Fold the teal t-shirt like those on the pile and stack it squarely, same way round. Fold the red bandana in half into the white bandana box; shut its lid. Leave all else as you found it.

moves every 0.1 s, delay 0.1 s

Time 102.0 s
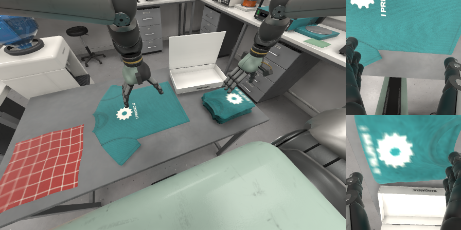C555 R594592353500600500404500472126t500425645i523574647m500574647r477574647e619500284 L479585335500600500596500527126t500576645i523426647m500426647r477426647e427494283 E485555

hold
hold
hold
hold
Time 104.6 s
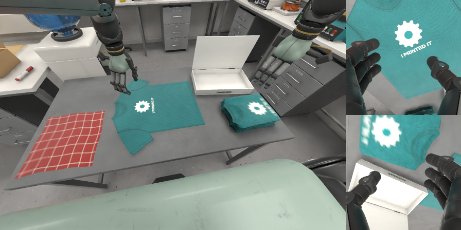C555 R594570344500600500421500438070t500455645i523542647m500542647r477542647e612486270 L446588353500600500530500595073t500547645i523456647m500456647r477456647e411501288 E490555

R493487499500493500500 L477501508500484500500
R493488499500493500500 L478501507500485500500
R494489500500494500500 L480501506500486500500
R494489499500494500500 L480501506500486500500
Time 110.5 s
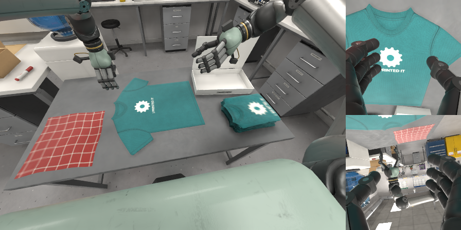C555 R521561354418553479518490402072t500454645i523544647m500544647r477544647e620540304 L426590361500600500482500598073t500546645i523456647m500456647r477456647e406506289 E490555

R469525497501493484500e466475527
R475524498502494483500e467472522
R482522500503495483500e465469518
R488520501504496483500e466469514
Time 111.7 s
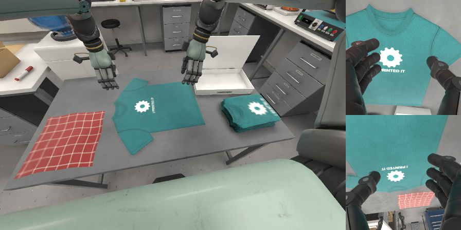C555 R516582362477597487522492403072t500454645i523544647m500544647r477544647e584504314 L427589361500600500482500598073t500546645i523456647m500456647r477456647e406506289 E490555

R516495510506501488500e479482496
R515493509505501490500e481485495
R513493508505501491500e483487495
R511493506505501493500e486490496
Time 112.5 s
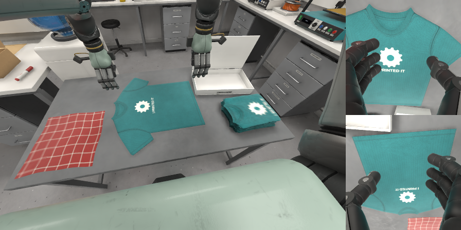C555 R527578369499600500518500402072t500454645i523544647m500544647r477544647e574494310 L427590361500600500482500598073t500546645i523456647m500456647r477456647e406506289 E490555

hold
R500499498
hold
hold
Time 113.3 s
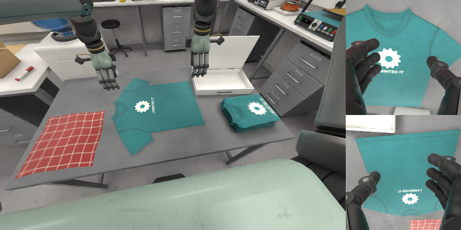C555 R525582374500600499518500402072t500454645i523544647m500544647r477544647e570497313 L426593363500600500482500598073t500546645i523456647m500456647r477456647e408508291 E490555

R494519518 L497514510
R494520518 L497516509
R493523518 L497518510
R494526517e482525516 L498519510
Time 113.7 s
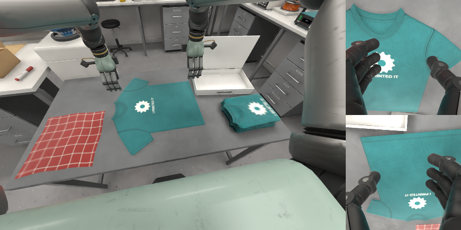C555 R522591382500600499518499402072t500454645i523544647m500544647r477544647e563504318 L425600368500600500482500598073t500546645i523456647m500456647r477456647e411513295 E490555

R495528516e484528516 L498520509
R496528514501500500500 L498521508
R496529511 L499521506
R497529509e489528512 L499520505
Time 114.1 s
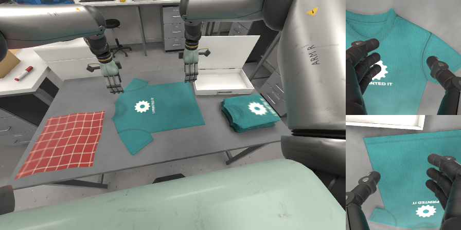C555 R520604388500600499518499402072t500454645i523544647m500544647r477544647e557514323 L424610372500600500482500598073t500546645i523456647m500456647r477456647e413520299 E490555

R499528507e491528511 L499520503
R499528505 L500519503
R499526503 L500518502
R500523502 L500516501
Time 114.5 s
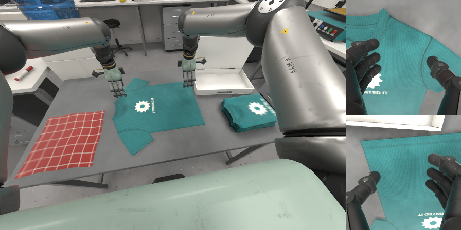C555 R519616391500600499518499402072t500454645i523544647m500544647r477544647e555523327 L423618374500600500482500598073t500546645i523456647m500456647r477456647e414525301 E490555

R500520501e495522506 L500514499e501516505
R500517499e496520505 L500511499
R501510499 L500506499
hold
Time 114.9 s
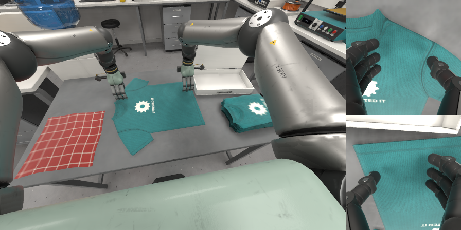C555 R519624392500600500518500402072t500454645i523544647m500544647r477544647e555529328 L423623375500600500482500598073t500546645i523456647m500456647r477456647e414529302 E490555

hold
hold
hold
hold
hold
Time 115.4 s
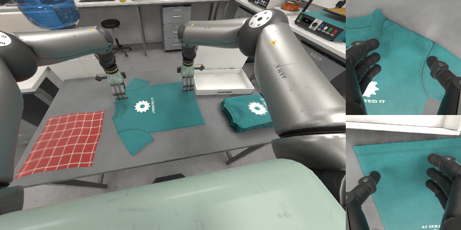C555 R519624392500600500518500402072t500454645i523544647m500544647r477544647e555529328 L423623375500600500482500598073t500546645i523456647m500456647r477456647e414529302 E490555

R501499499 L501500498
hold
L500499498
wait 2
R501502498 L500501498
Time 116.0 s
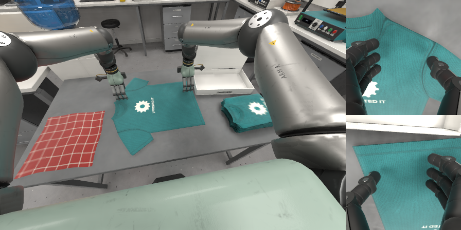C555 R519623392500600500518500402072t500454645i523544647m500544647r477544647e555529328 L424623374500600500482500598073t500546645i523456647m500456647r477456647e414529302 E490555

R501505498 L501504498
R500506498 L501507498
R500507499 L500507499
R500507499 L500507499
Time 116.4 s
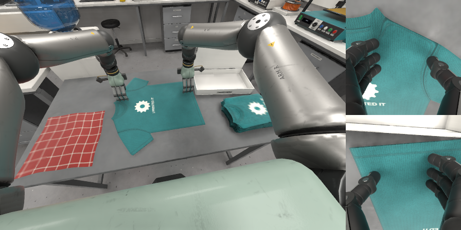C555 R520626392500600500518500402072t500454645i523544647m500544647r477544647e555531329 L424626374500600500482500598073t500546645i523456647m500456647r477456647e414531303 E490555

R501507498 L500508498
R501506498 L500507498
R501505498 L500505498
R500505498
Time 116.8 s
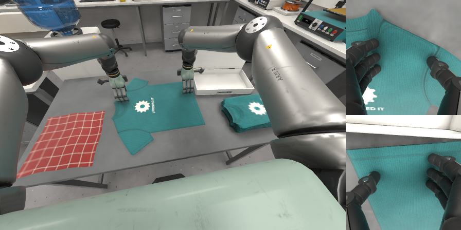C555 R519628393499600500518500402072t500454645i523544647m500544647r477544647e555533329 L423629375500600500482500598072t500546645i523456647m500456647r477456647e414533303 E490555

R500505499
Li500499500m500499500r500499500
hold
Rt500502500i500498500m500498500r500498500 Lt500499500i500501500m500501500r500501500
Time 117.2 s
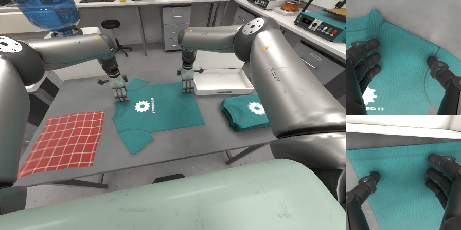C555 R519629393500600499518499402072t500454645i523544647m500544646r477544646e554533330 L423629375500600499482501598072t500546645i523457646m500456647r477456647e414533304 E490555

R501504498t500505500i500495500m500495500r500495500 L500502499t500495500i500505500m500505500r500505500
R501503499
Rt500505500i500495500m500495500r500495500 L500501500i500505500m500505500r500505500
Rt500505500i500495500m500495500r500495500 Lt500495500i500505500m500505500r500505500
R500503499t500505500i500495500m500495500r500495500 Lt500495500i500505500m500505500r500505500
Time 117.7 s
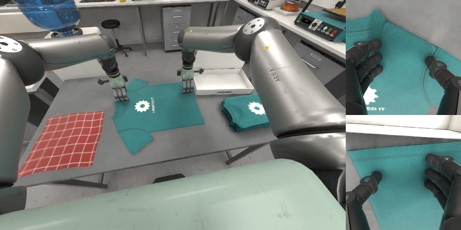C555 R520628393500600499518499402064t500458645i523540646m500540646r477540646e554533330 L424629375500600499482501598065t500543645i523461646m500460646r477460646e414533304 E490555

Rt500505500i500495500m500495500r500495500 Lt500495500i500505500m500505500r500505500
Rt500505500i500495500m500495500r500495500 Lt500495500i500505500m500505500r500505500
Rt500505500i500495500m500495500 Lt500495500i500505500m500505500r500505500
Rt500505500i500495500m500495500r500495500 Lt500495500i500505500m500505500r500505500
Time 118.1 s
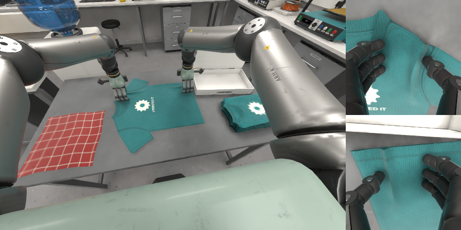C555 R519628393500600499518500402056t500462645i523535646m500535646r477536646e554533330 L424629375500600500482500598055t500538645i523465646m500465646r477465646e414533304 E490555

Rt500505500 Lt500495500i500505500m500505500r500505500
Rt500505500i500495501m500496501r500496501 Lt500495500i500504500m500505500r500505500
Rt500505500m500496501r500496501 Lt500495500i500504500m500505500r500505500
Rt500505500i500495500m500496500r500496500 Lt500494499i500504500m500505500r500505500
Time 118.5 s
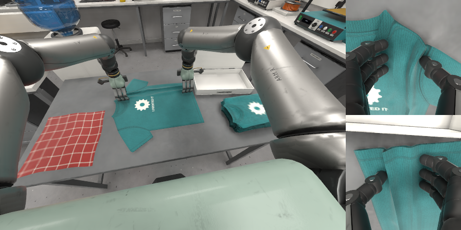C555 R519628393500600500518500402047t500467645i523531646m500532646r477532646e555533330 L423629375500600500482500598045t500533645i523470646m500470646r477470646e414533304 E490555

Rt500505500i500495500m500495500r500495500 Li500504500m500505500r500505500
Rt500505500i500495500m500495500r500495500 Lt500495500i500504500m500505500r500505500
Rt500505500i500495500m500496500 Lt500496500i500504500m500505500r500505500
Rt500505500i500495500m500496500r500496500 Lt500496500i500504500m500504500r500504500
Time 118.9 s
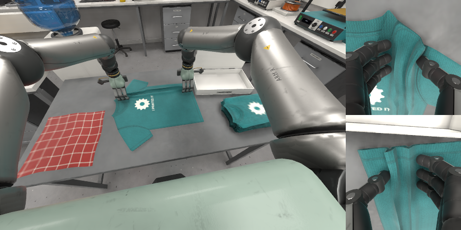C555 R519628393500600500518500402037t500472645i523526646m500527646r477527646e555533330 L423629375500600500482500598035t500528645i523475646m500475646r477475646e414533304 E490555

Rt500505500i500495500m500496500r500496500 Lt500495500i500504500m500504500r500504500
Rt500505500i500496500m500496500r500496500 Li500504500m500504500r500504500
Rt500505500i500496500m500496500r500496500 Lt500496500m500504500r500504500
Rt500505500i500496500m500496500r500496500 Lt500496500i500504500m500504500r500504500
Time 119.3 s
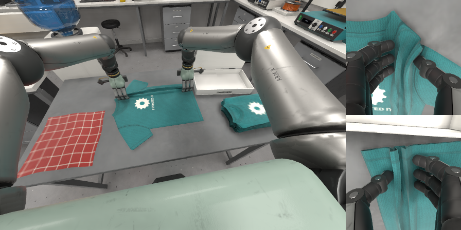C555 R519628393499600500518500402028t500477645i523521646m500522646r477523646e555533330 L423629375500600500482500598026t500524645i523480646m500480646r477480646e414533304 E490555

Rt500504500i500496500 Lt500496500m500504500r500504500
Rt500504501i500496501m500496501r500497501 Lt500496500i500503500m500504500r500504500
Rt500504501i500496501r500497501 Lt500496500i500503500m500504500r500504500
Rt500505500i500496500m500496500r500496500 Lt500496500i500503500m500504500r500504500
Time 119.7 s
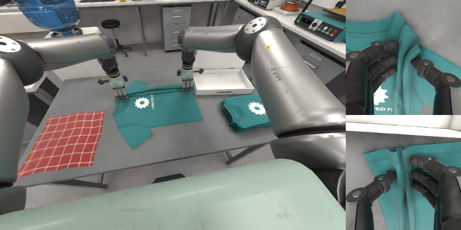C555 R519628393499600500518500402020t500481645i523517647m500518646r477519646e555533329 L423629375500600500482500598018t500520645i523483646m500484646r477484646e414533304 E490555

Rt500506500i500494500m500495500r500495500 Lt500496500i500503501m500504500r500504500
Rt500506500m500495500r500495500 Lt500496500i500503501m500504500r500504500
Rt500506500i500495500m500495500r500496500 Lt500496500i500504500m500504500r500504500
Rt500506500i500495500m500495500r500495500 Lt500496500i500504500m500505500r500504500
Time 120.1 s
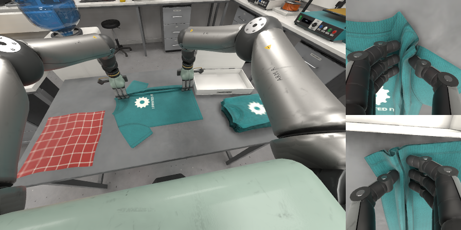C555 R519628393499600500518500402011t500486645i523512647m500514647r477514646e555533330 L423629375500600500482500598011t500516645i523487646m500488646r477488646e414533304 E490555

Rt500501499i500494500m500495500r500495500 Lt500496500i500504500m500505500r500505500
Ri500494500m500495500 Lt500496500i500504500m500505500r500505500
Ri500494499m500494499r500495500 Lt500495500i500504500m500505500r500505500
Ri500494500m500494500r500495500 Lt500495500i500504500m500506500r500505500
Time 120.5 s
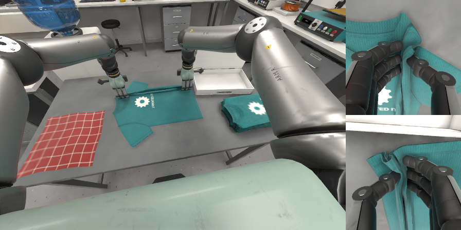C555 R519628393499600500518500402006t500486645i523506647m500510647r477509646e555533330 L423628375500600500482500598005t500514645i523492646m500491647r477492647e414533304 E490555

Ri500494500m500494500r500495500 Lt500499499i500505500m500506499r500506499
Rt500501500m500500499r500495500 Li500505500m500502499r500506499
Rt500501500r500495500 Lt500499499i500505500r500506499
Rt500505498i500497499m500496499r500498499 Lt500493498i500502499m500504499r500503499
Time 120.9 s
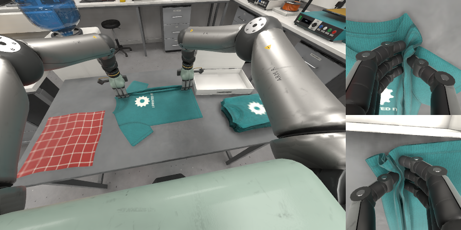C555 R519628393499600500518500402006t500485645i523501647m500508647r477504647e555533330 L423628375500600500482500598004t500515645i523496647m500493647r477496647e414533304 E490555

Rt500514494i500493496m500490497r500494497 Lt500484493i500506496m500509496r500507496
Rt500522489i500488494m500486495r500490495 Lt500476488i500510494m500514494r500512494
Rt500525487i500488493m500485493r500489494 Lt500474486i500511494m500516493r500513493
Rm500485494
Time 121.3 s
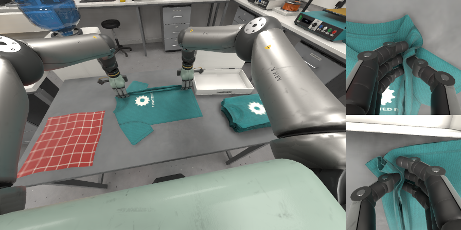C555 R519628393499600500518500402003t500487644i523496644m500508647r477500645e555533330 L424629375500600500482500598002t500513645i523499645m500493647r477498646e414533304 E490555

R502503499500500499500i500493496
Rr500494497
hold
R502503498
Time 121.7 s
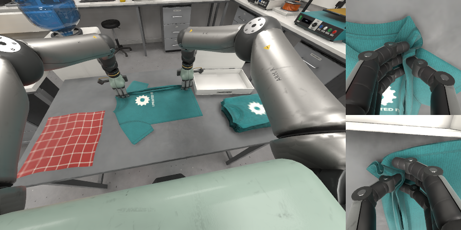C555 R519628393500600500518500402003t500488644i523493643m500508647r477498644e555533329 L424628375500600500482500598002t500513645i523500645m500493647r477498646e414533303 E490555

hold
hold
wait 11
R502499497 L500497497
R502494496 L500492495
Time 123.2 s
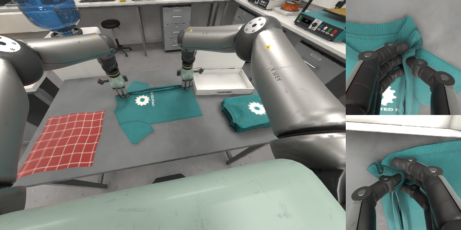C555 R519628392500600500518500402003t500488644i523493643m500508647r477498644e555532329 L424628374500600500482500598002t500512645i523500644m500493647r477498646e414532303 E490555

R503489495 L500488494m500516493
R503485494m500483493 L500485494
R502483493 L500483493i500504498
R502483492 L500483492
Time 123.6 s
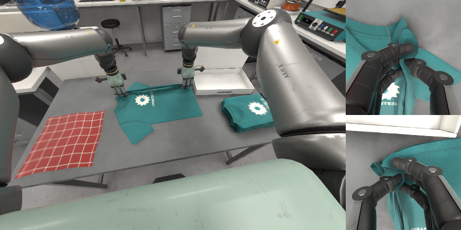C555 R520623390500600500518500402003t500489644i523492643m500509647r477498644e558528328 L424622372500600500482500598001t500510644i523506641m500491648r477499646e411528301 E490555

R502483492 L500483491
R502482491 L500482491
R503481490 L501482490
R503482489 L501482489
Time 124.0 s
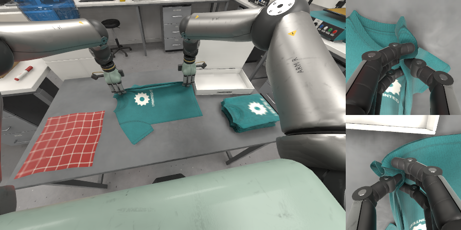C555 R521615387500600500518500402003t500489644i523492642m500509647r477498644e562523326 L424615369500600500482500598001t500510644i523507641m500491648r477499646e408523298 E490555

R503482488 L501481487
R503482487 L501481486
R503481486 L501481486
R504481485 L502481485
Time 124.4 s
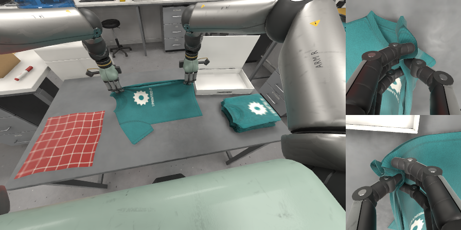C555 R522607382500600500518500402003t500489644i523492642m500509647r477498644e567517324 L425607364500600500482500598001t500509644i523507641m500491648r477499646e404517294 E490555

R504482484 L502482484
R504482484 L502482483e494487491
R504482483e507485492 L502482483e496484490
R504483482e507482490 L502483482e498482488
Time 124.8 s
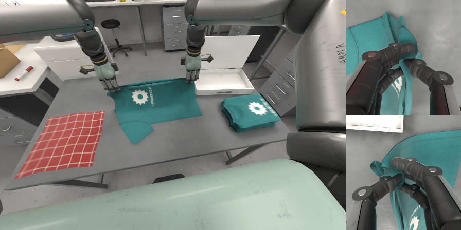C555 R523600375500600501518500402003t500489644i523492642m500509647r477498644e573511321 L426600357500600500483500598001t500509644i523507641m500491648r477499646e400511289 E490555

R504484482e507486491 L502484481
R504485483e508490493 L502484482
R504486483 L502486482
R504487483 L502488483e497489490
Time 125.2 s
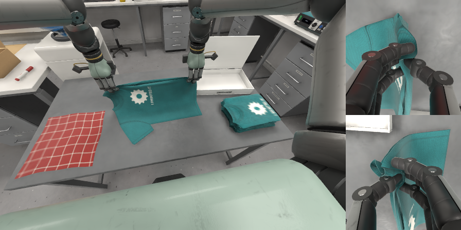C555 R525593368500600501518501402003t500489644i523492642m500509647r477498644e577506317 L427593350500600500483500598001t500509644i523507641m500490648r477499646e397506283 E490555

R504488483e507490491 L502488483e500486489
R504489484e504487490 L502489483e499489490
R503490485e504490492 L502490484
R503492486e505494494 L502491486
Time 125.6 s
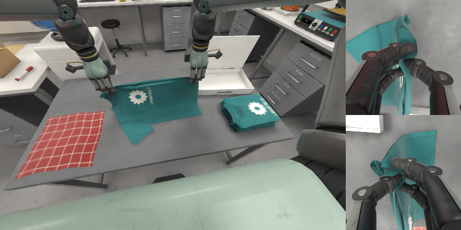C555 R526589362500600501518501402003t500489644i523492642m500509647r477498644e581501313 L428588344500600500483500598001t500509644i523507641m500490648r477499646e395501278 E490555

R503493487 L502493487
R503494489 L501494489
R502496493 L500496493
hold
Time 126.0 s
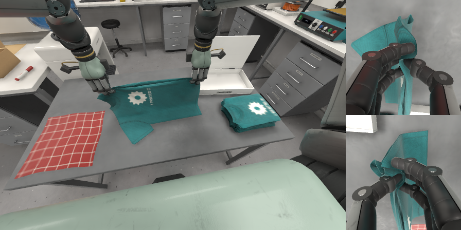C555 R527586357500600501518500402003t500489644i523492642m500509647r477498644e583499311 L429586339500600500483500598001t500509644i523507641m500490648r477499646e393499275 E490555

hold
L500500499
hold
hold
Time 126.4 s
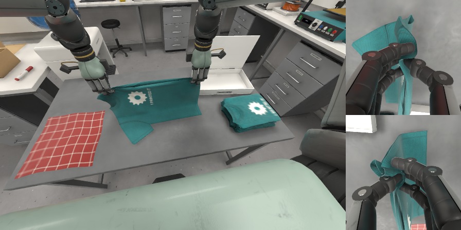C555 R527586357500600500518500402003t500489644i523492642m500509647r477498644e583499311 L429586339500600500483500598001t500509644i523507641m500490648r477499646e393499275 E490555

hold
hold
hold
hold
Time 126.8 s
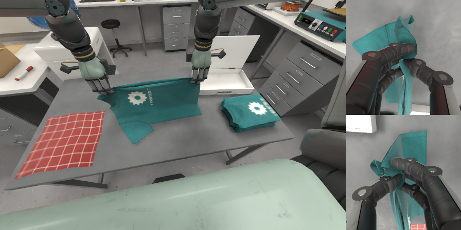C555 R527586357500600500518500402003t500489644i523492642m500509647r477498644e583499311 L429586339500600500483500598001t500509644i523507641m500490648r477499646e393499275 E490555

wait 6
R501503499 L499503499
R501507500 L499507499
R501510500 L499510500
R501512500 L500511500
R501512500 L500512500
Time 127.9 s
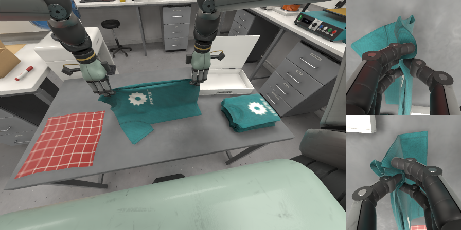C555 R527589358500600500519500402003t500489644i523492642m500509647r477498644e584501312 L429589340500600500483500598001t500509644i523507641m500490648r477499646e393501276 E490555

R501512501 L499512501
R500512502 L499512501
R500513502 L499513501
R500513503 L499513503
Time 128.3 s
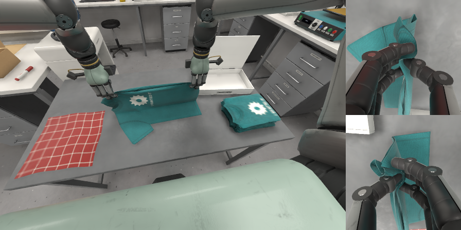C555 R526595358500600500518500402003t500489644i523492642m500509647r477498644e583504314 L429594340500600500483500598001t500509644i523507641m500490648r477499646e392504278 E490555

R501513504 L499513504
R500513506 L498513505
R499512508 L498512508
R499512510 L498512510
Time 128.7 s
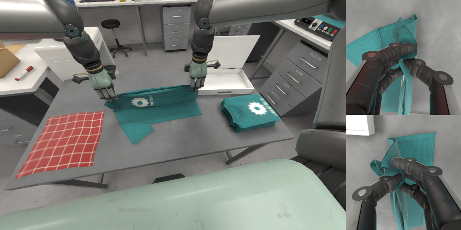C555 R526600361500600500518500402003t500489644i523492642m500509647r477498644e582507316 L428600342500600500482500598001t500509644i523507641m500490648r477498646e393507281 E490555

R499513512 L497513512
R499513514 L497513513
R498512515 L497513514
R498512516e486508508 L497512515
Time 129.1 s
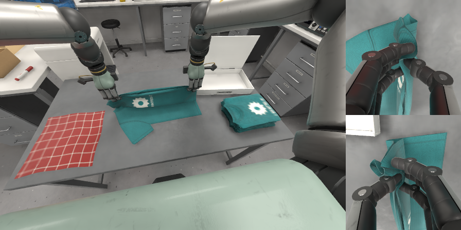C555 R525606366500600500518500402003t500489644i523492642m500509647r477498644e578510319 L428605348500600500483500598001t500509644i523507641m500490648r477498646e396510285 E490555

R498513516e485508508 L496512516
R498512516 L497512516
R498512516e487516509 L497512516
R498511515e489519510 L497512516
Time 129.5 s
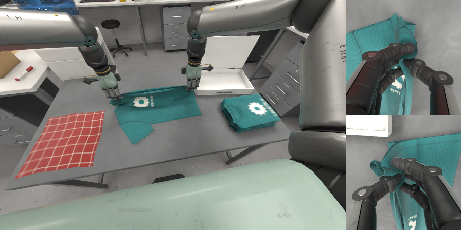C555 R524611373500600500518500402003t500489644i523492642m500509647r477498644e572515322 L426611355500600500483500598001t500509644i523507641m500490648r477498646e400515290 E490555

R499512514 L497512515e508516512
R499512514 L497512513e508517512
R498513513 L496513512
R498512512 L497512512
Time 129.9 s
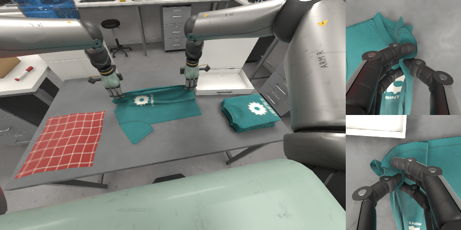C555 R522616380500600500518500402003t500489644i523492642m500509647r477498644e568520325 L425616362500600500483500598001t500509644i523507641m500490648r477498646e403520295 E490555

R499512512 L498512512
R499511512 L497511512
R499510511 L497510511
R499509511e487517506 L498509510e510517509
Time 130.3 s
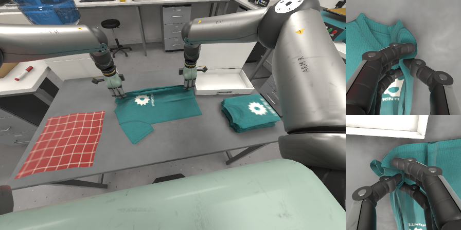C555 R521622385500600500518500402003t500489644i523492642m500509647r477498644e562524327 L424621367500600500482500598001t500509643i523507641m500490648r477498646e407524298 E490555

R499507511e487518505 L498508510e511518510
R499506511 L497506511e512516509
R499505510 L497504510e514511508
R500504510 L498504509
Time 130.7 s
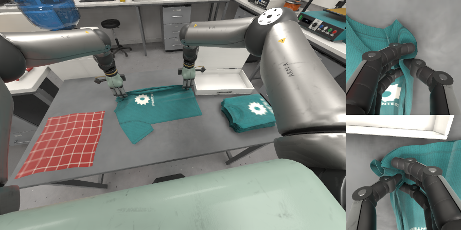C555 R521625390500600500518500402003t500489644i523492642m500509647r477498644e557530328 L423625372500600500482500598001t500509643i523507641m500490648r477498646e411530301 E490555

R499503509 L498503508
R499502509 L498502508
R499501507 L498501507
R500501504 L499501504
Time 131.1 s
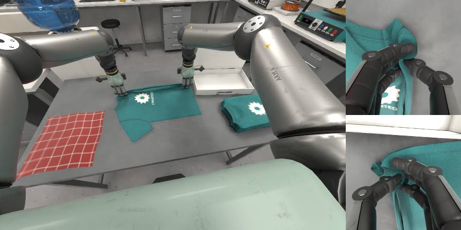C555 R520626395500600500518500402003t500489644i523492642m500509647r477498644e552533329 L422626376500600500483500598001t500509643i523507641m500490648r477498646e416532304 E490555

hold
hold
hold
hold
Lm500519491
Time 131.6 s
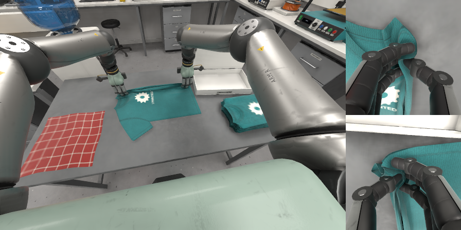C555 R520626395500600500518500402003t500489644i523492642m500509647r477498644e551533329 L422626377500600500482500598001t500509643i523507641m500490648r477498646e417533304 E490555

Rt500520489i500497498m500484493r500495497 Lt500481489i500499500m500518492r500510495
R501499501t500509495i500509502m500495497r500506501 L499499500t500493495i500488503m500506495r500498498
R501499503t500489500i500522504m500513500r500523503 L499499502t500513500i500476505m500488498r500486500
R500499503t500478501i500534504m500517499r500529502 L499499502t500524502i500465505m500480499r500473501
R499500502t500476501i500530502m500518499r500524501 L499499502t500527502i500472503m500479499r500475500
R499499502t500483501i500518501m500515500r500517500 L500499502t500518501i500482501m500486500r500482500
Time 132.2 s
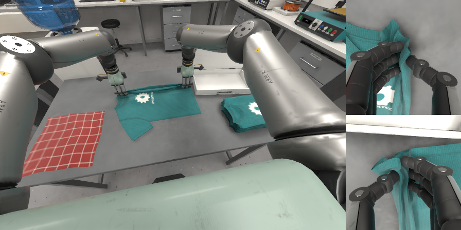C555 R520626397500600500518500402026t500477644i523517647m500521647r477521647e548534329 L422626379500600500482500598027t500522644i523480646m500477647r477480647e419534305 E490555

R500499501t500493500i500510500m500508500r500508500 L501499502t500508500m500494500r500492500
R499499501 L500499501i500497500m500499500
R500499501 L500499500
R500499500 L500499500
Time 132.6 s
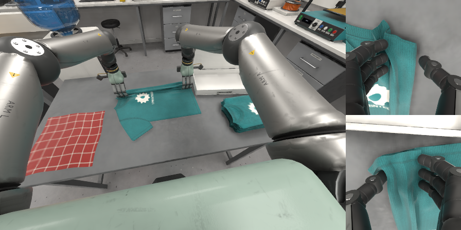C555 R519626399500600500518500402047t500467645i523531647m500531646r477532647e546536329 L421626380500600500482500598048t500534645i523469647m500468647r477468647e421535306 E490555

R500499500 L500499501
R500498500
R500498500 L500499499
L499498499
